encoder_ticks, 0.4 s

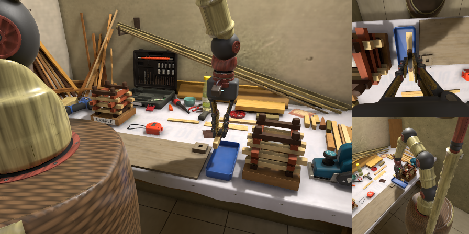R joints 45 25 38 87 1 29 -28, 430 -388 121, 1 1 -100, 31 95 1, 14. Torso joints 415. Base. Camera -325 -288 503, 92 6 -40, 5 -100 -3
2555,2334,2486,3039,2065,2379,1730,14,415,0,0,2048

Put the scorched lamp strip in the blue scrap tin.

2572,2352,2480,3018,2053,2385,1715,0,415,0,0,2048
